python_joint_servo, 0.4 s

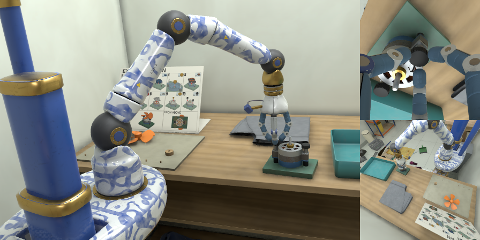R joints 27 36 -17 86 10 59 -62, 460 -329 106, -1 -2 -100, 96 28 -2, 25, tips 0 -21 146, 18 9 146, -18 10 146. Torso joints 483. Base. Camera -686 -712 595, 80 52 -32, 51 -85 -10
arm.servo_j([0.475, 0.635, -0.296, 1.509, 0.177, 1.026, -1.087])
arm.gripper.move(0.025)
arm.move_thumb(0.000, -0.021, 0.146)
arm.move_index(0.018, 0.009, 0.146)
arm.move_middle(-0.018, 0.010, 0.146)
torso.move(0.483)
base.move(0.000, 0.000, 0.000)

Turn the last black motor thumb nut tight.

arm.servo_j([0.599, 0.617, -0.116, 1.511, 0.057, 1.016, -1.738])
arm.gripper.move(0.028)
arm.move_thumb(0.000, -0.022, 0.147)
arm.move_index(0.019, 0.010, 0.147)
arm.move_middle(-0.019, 0.011, 0.147)
